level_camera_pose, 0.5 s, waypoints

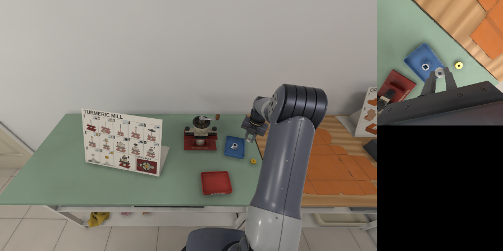R 319 661 550, 0 100 0, 83 0 -55, 23. Base. Camera 781, 0 71 70, 100 0 0
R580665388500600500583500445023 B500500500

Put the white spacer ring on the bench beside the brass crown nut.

R589689385500600500543500410009
